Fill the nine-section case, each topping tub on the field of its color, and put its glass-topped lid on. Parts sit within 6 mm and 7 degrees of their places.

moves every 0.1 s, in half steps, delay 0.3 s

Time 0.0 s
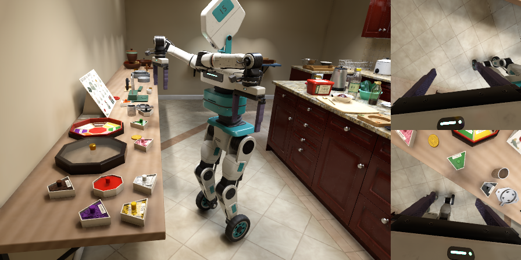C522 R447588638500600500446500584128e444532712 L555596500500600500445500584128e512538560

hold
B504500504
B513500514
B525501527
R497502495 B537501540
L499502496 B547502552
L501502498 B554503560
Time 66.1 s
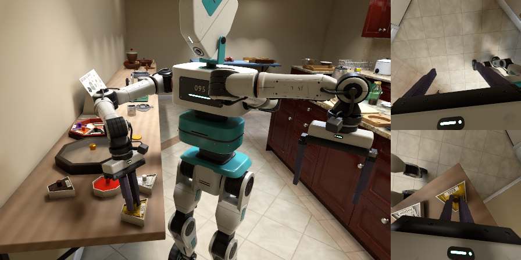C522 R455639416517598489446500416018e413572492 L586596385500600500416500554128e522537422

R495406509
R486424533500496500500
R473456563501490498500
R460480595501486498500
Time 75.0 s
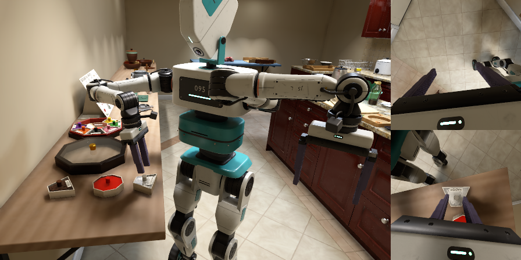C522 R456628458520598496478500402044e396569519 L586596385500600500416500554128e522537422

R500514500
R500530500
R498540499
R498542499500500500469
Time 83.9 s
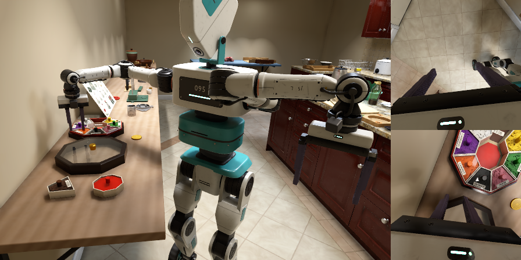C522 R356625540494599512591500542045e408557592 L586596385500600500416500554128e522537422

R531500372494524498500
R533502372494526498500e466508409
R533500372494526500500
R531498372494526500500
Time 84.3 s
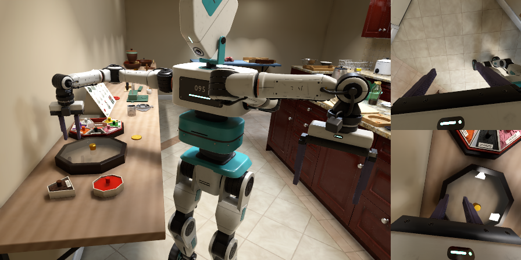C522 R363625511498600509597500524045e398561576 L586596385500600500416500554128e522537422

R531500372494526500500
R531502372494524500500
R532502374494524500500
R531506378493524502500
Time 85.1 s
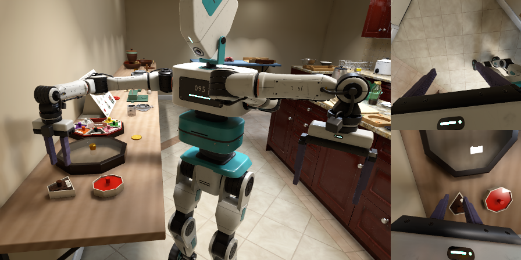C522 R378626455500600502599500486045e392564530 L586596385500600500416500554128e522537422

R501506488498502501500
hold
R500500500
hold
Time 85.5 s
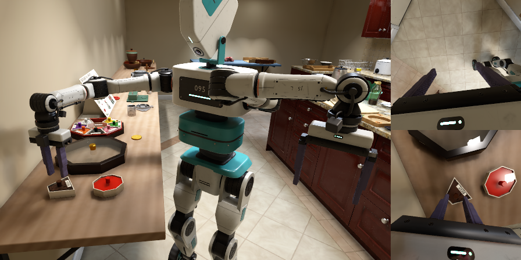C522 R380629444500600500598500478045e396566517 L586596385500600500416500554128e522537422

hold
R500516500
R500532500
R500542500
R500540500500500500468
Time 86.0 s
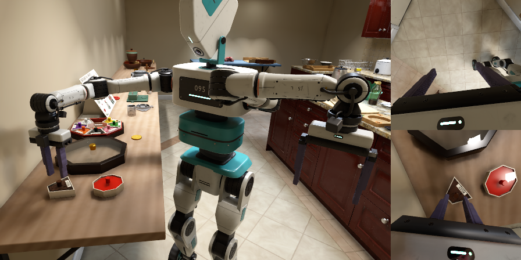C522 R380630443500600500597500478045e396566517 L586596385500600500416500554128e522537422

R500530500
R500514500
R500506500
R500502500
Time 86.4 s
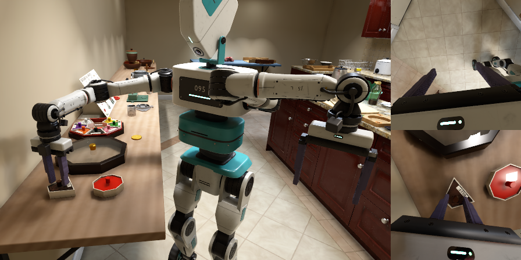C522 R380638443500600500597500478045e396569517 L586596385500600500416500554128e522537422

hold
hold
hold
R500500500500500500493
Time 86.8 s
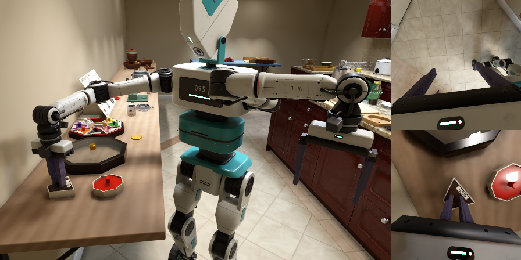C522 R380639443500600500597500478018e396570517 L586596385500600500416500554128e522537422

R500500500500500500504
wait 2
R500478500
R500452500
R499422502
R499406510500498500500
R496424536500492500500
R492454564500486500500
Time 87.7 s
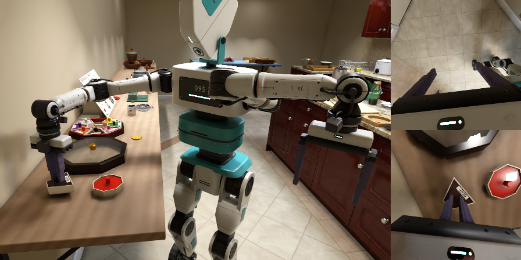C522 R380632443500600500597500478018e396568517 L586596385500600500416500554128e522537422

R485480596501482498500
R480494619501478498500
R481500632502474499500
R480500634502472499500
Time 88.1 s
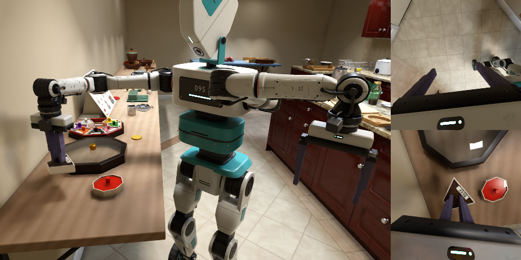C522 R378618457499600499599500487018e392562531 L586596385500600500416500554128e522537422

R482502634502472499500
R479500636501472498500
R479500636501474498500
R480500634502474501500
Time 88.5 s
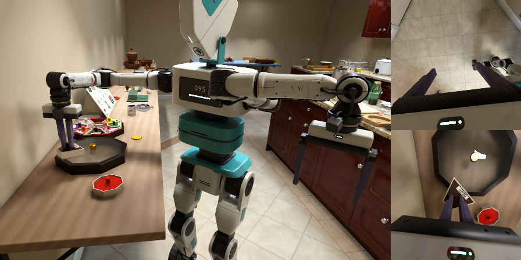C522 R374618483499600499600501505018e391562552 L586596385500600500416500554128e522537422

R480500634502472501500
R480500634502472499500
R480500634501474498500e559490584
R480500634500474500500e562498574
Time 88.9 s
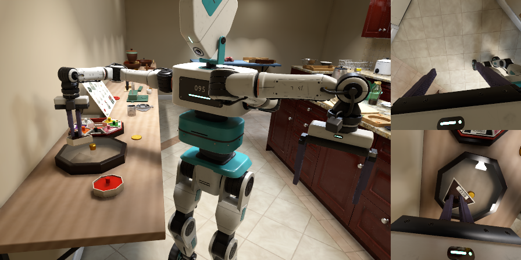C522 R370618512499600499597501526018e399559578 L586596385500600500416500554128e522537422

R478498633502472501500
R478500633502472501500
R480500634502474501500
R480498634502474501500
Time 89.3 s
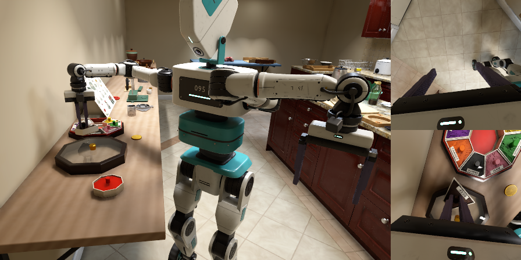C522 R365618542500600499589501545018e413557598 L586596385500600500416500554128e522537422

R480498634502472501500e538498526
R480500634502472501500e530500519
R480500634502472501500e523504515
R481500632502472501500
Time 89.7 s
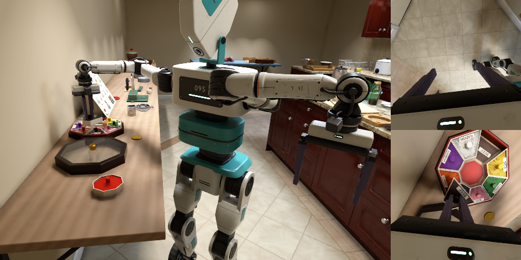C522 R360618572500600499578500562018e425555608 L586596385500600500416500554128e522537422

R481510622502474501500
R482518605502478501500
R487520575502484501500
R491522545502490501500
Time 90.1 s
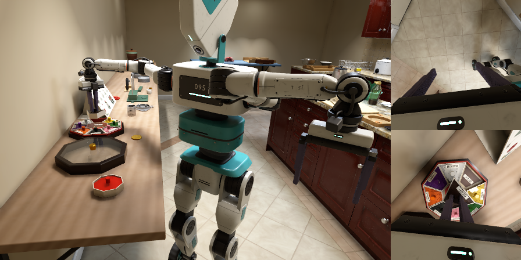C522 R356619602500600499564501577018e430555611 L586596385500600500416500554128e522536422

R494516521
R496508507502498501500
hold
hold
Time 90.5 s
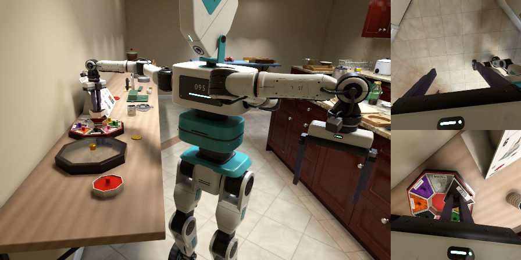C522 R354623616501600499555500583018e429556610 L586596385500600500416500554128e521537422

hold
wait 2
R501512498
R501526498499500502500
R499530498
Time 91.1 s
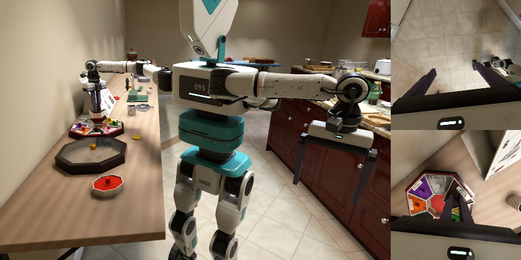C522 R353624617500600500555500584018e428556610 L586596385500600500416500554128e521537422

R500530500
R500532500
R499532502
R499528502
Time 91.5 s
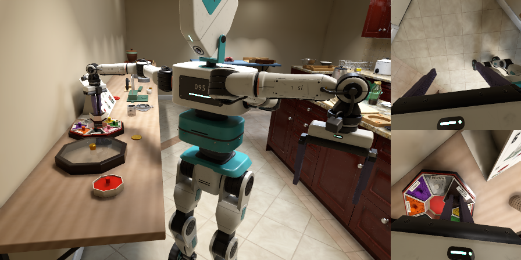C522 R353629617500600500555501584018e429557611 L586596385500600500416500554128e521537422

R499524502500500500526
R500516500
R500508500
hold
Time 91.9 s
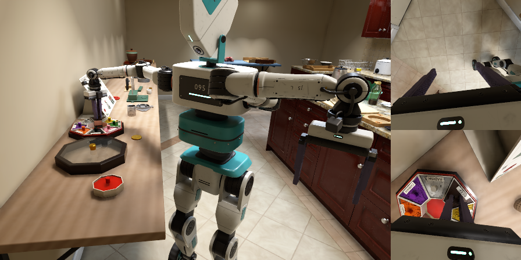C522 R353636617500600500555501584018e428559610 L586596385500600500416500554128e521537422

R500502500
hold
hold
hold
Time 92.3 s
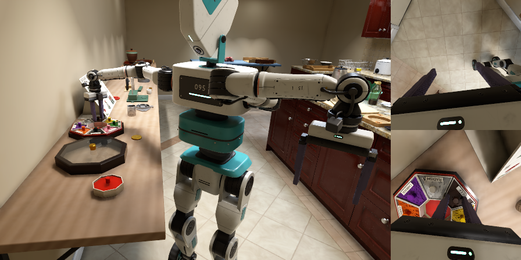C522 R353638617500600500555500584044e428559610 L586596385500600500416500554128e521537422

hold
R500478500
R501456498e505492504
R505444489e510492507
R512446472
R525466443
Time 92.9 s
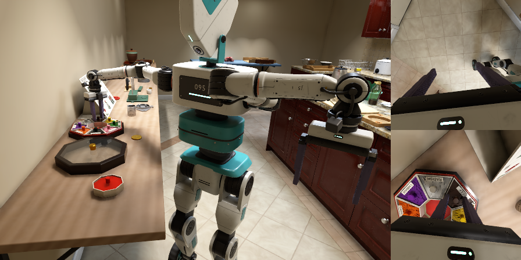C522 R353636617500600500555501584044e428559610 L586596385500600500416500554128e521537422

R535488414
R543498394498502499500
R548500383e520502510
R550500379499502498500e509506505
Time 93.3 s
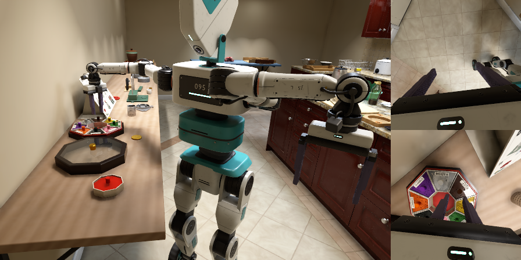C522 R356626610499600500555500584044e432556612 L586596385500600500416500554128e521536422

R550502377499502498500
R550502377
R550502377498502499500e473504486
R550500377
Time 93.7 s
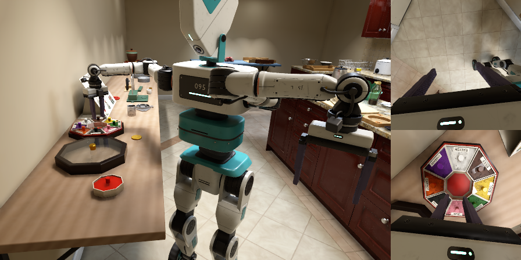C522 R366625585499600500556500583044e436556615 L586596385500600500416500554128e521536422

R550500377
R550502379499502498500
R548502378e432508453
R550500379e427510442
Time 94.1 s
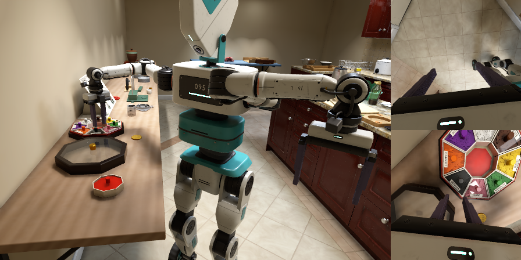C522 R378625559499600500557500582044e431556612 L586596385500600500416500554128e521537422

R550500379498502499500e422512430
R550500379
R550500379498502499500
R550500379
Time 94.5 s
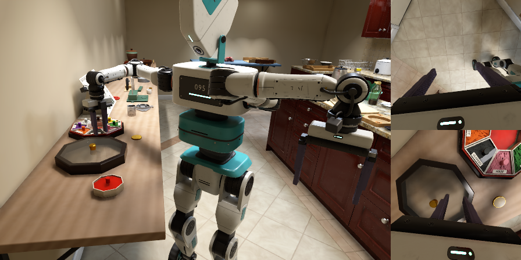C522 R390626529500600501558500581044e412557597 L586596385500600500416500554128e521537422

R550500379498502499500
R550500379
R549500381498502499500
R549500381e476502366
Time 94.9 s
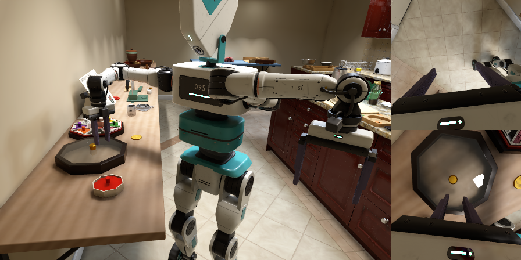C522 R400626505499600500559500581044e400558580 L586596385500600500416500554128e521537422

R549500381498502499500
R546504384
R543512396
R534516418498500499500
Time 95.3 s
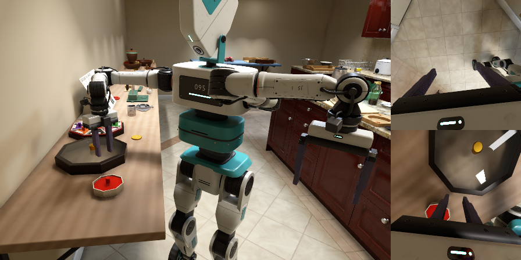C522 R411626478500600501560500580044e391560550 L586596385500600500416500554128e521537422

R522516444
R511512470
R503506488
R501502496
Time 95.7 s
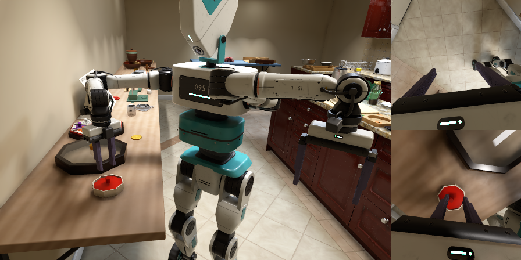C522 R420628456500600501561499579044e393562526 L586596385500600500416500554128e521537422

hold
hold
R499500502500502500500
hold
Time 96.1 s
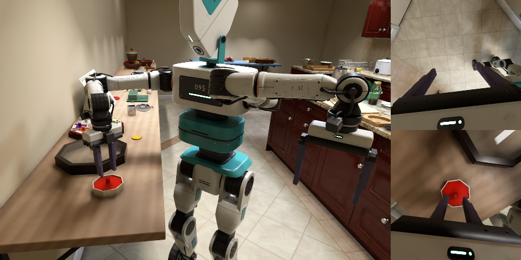C522 R422629452500600500561500579044e394563522 L586596385500600500416500554128e521537422

R500500500
R500502500
R500516500
R498530499
R498540499
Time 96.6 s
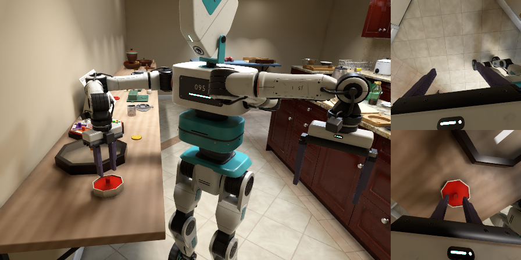C522 R422629452500600500562500579044e394563522 L586596385500600500416500554128e521537422

R500540500500500500469
R500528500
R500516500
hold
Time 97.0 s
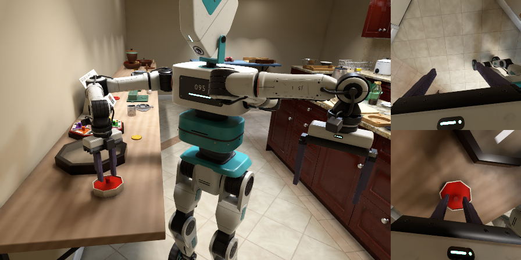C522 R422636452500600500562500579044e394565522 L586596385500600500416500554128e521537422

hold
hold
R500502500500500500493
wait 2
R500480500
R500454500
R499422502
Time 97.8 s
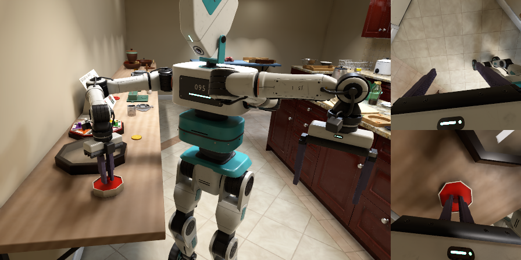C522 R422639452500600500562500579018e395567522 L586596385500600500416500554128e521537422

R497404510
R487422530
R476454555e483478558
R462480587500502500500e484488591
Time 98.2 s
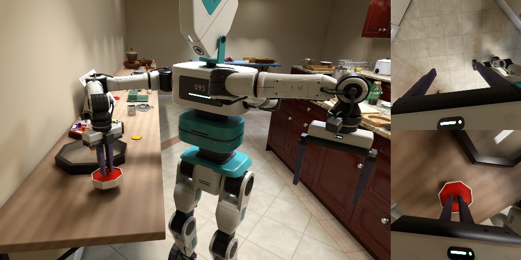C522 R421624453500600500562500579018e394561523 L586596385500600500416500554128e521537422

R454494608500504500500e489494618
R452498617500504500500
R448500620502504499500
R448500622502504499500
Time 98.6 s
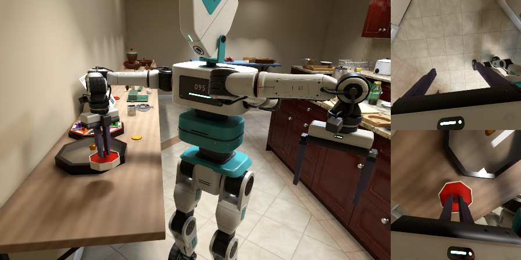C522 R415618467500600499562501578018e391558535 L586596385500600500416500554128e521537422

R448500622502504501500
R448498622502504501500
R448498620502504501500
R448500620
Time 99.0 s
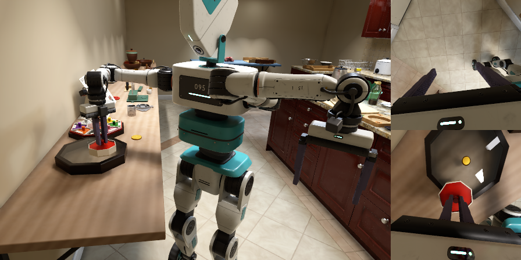C522 R404618494500600499565501576018e394558565 L586596385500600500416499554128e521537422

R448500620502504501500e569500591
R447498620e571504577
R447498620502504501500e570502566
R448498620502504501500e565502554
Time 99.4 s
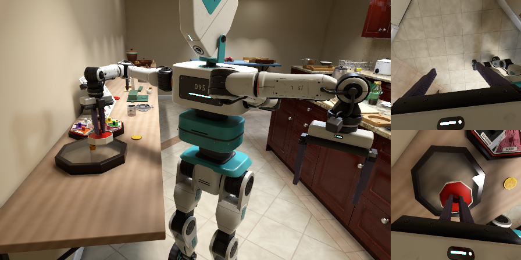C522 R392618521500600499567500575018e407557591 L586596385500600500416500554128e521537422

R448498620502504501500e559502542
R448500620502504501500e551500533
R448500620502504501500e541500524
R447498620e530500517
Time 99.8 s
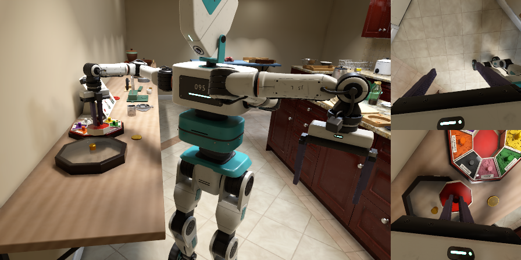C522 R380618547500600499569500572018e423557607 L586596385500600500416500554128e522537422

R447500620502502501500e518500509
R452506609502504501500e509498505
R458514594e500498500
R470518568501502502500e496502499
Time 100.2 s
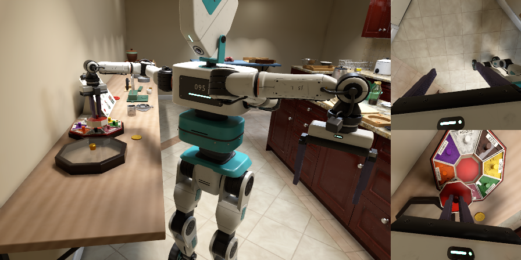C522 R369618574500600499571500571018e432558613 L586596385500600500416500554128e522537422

R480520542
R488514519
R494506505
hold
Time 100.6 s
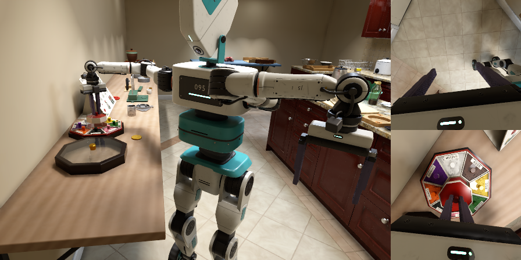C522 R361622593500600499572500569018e433558613 L586596385500600500416500554128e522537422

hold
hold
hold
hold
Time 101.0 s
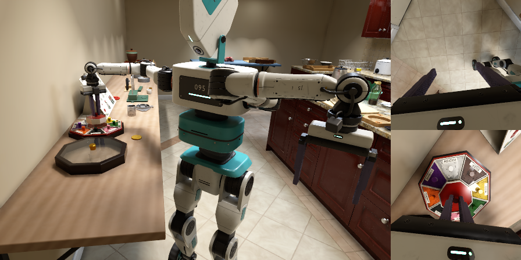C522 R360624595500600500572500569018e433558613 L586596385500600500416500554128e522537422

R501512498
R501526498501500498500
R501530498
R500528500
R500530500
R500532500
R500528500
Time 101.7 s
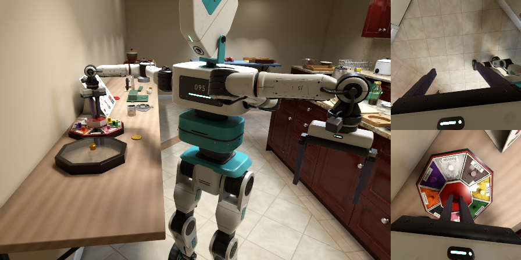C522 R360628594501600500572499569018e432559613 L586596385500600500416500554128e521537422

R500524500500500500526e500512500 Le500498500
R500516500
R500508500
hold
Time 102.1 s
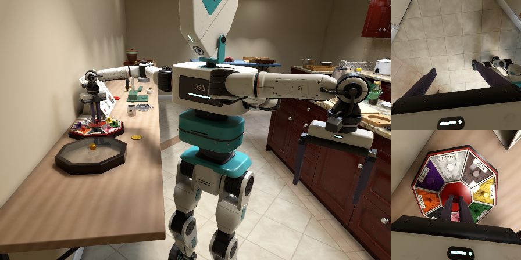C522 R360635594501600500572499569018e432559612 L586596385500600500416500554128e521537422

hold
hold
hold
hold
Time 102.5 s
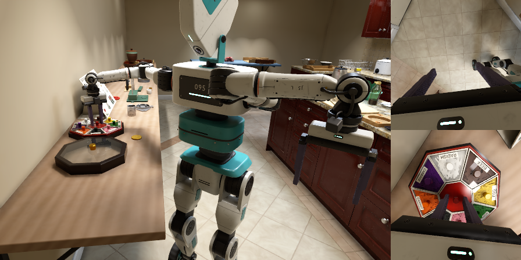C522 R360638594501600500572499569044e432561612 L586596385500600500416500554128e521537422

R500480500500500500512
R501458498
R504444487
R509444469
R521466435e499496502
R530488404500502500500e495504496
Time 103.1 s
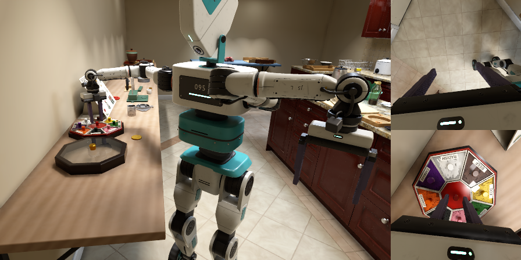C522 R360632594500600500572500569054e432560613 L586596385500600500416500554128e521537422

R534498381e482504491
R538500367e470502483
R539500364e457500475
R541500364498502499500e447500466
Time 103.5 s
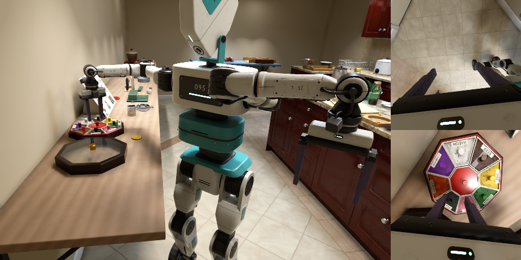C522 R365625577500600500573500568056e432558612 L586596385500600500416500554128e521537422

R542500362e440500456
R541500364e433500445
R538500369498502499500
R534500381
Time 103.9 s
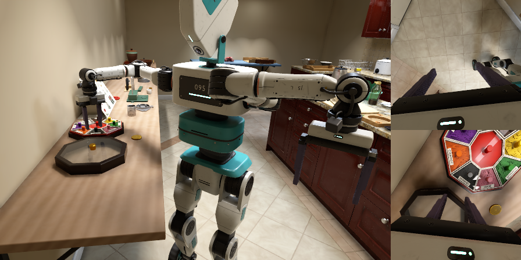C522 R374625547500600501573500568056e423558607 L586596385500600500416500554128e521537422

R529500406
R521500435
R510500465
R504500487
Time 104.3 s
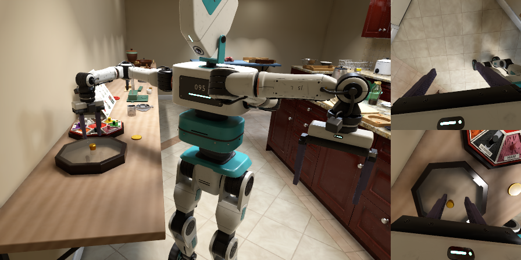C522 R382625520500600501574500567056e408558593 L586596385500600500416500554128e521537422

R501500496
hold
hold
hold
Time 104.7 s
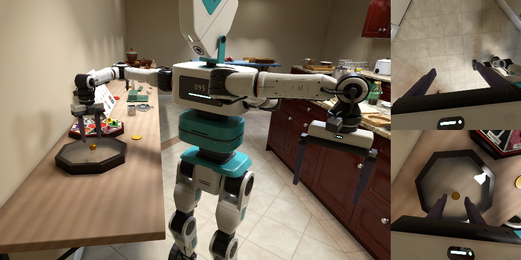C522 R385625513500600500574500567056e403558586 L586596385500600500416500554128e521537422

R500516500
R500532500
R500540500
R498540499500500500466
R500530500
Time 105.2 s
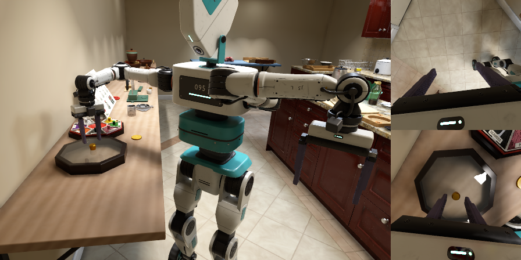C522 R385628513500600500574500567056e403558586 L586596385500600500416500554128e521537422

R500516500
hold
hold
hold
